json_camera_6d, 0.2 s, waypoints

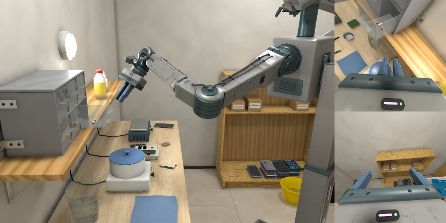R 792 -645 1854, 0 19 98, 100 -2 0, 110. L -197 -56 1152, -56 82 -7, -70 -43 56, 15. Camera 1590, 0 -95 -32
{"right": {"position": [0.792, -0.645, 1.854], "rotation": [-0.015, -0.981, 0.194, 1.000, -0.015, 0.000], "gripper": 0.110}, "left": {"position": [-0.197, -0.056, 1.152], "rotation": [-0.432, -0.368, -0.824, -0.705, -0.432, 0.563], "gripper": 0.015}}

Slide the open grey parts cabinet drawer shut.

{"right": {"position": [0.792, -0.645, 1.854], "rotation": [-0.014, -0.981, 0.194, 1.000, -0.014, 0.000], "gripper": 0.110}, "left": {"position": [-0.188, -0.034, 1.093], "rotation": [-0.352, -0.406, -0.843, -0.823, -0.295, 0.486], "gripper": 0.015}}
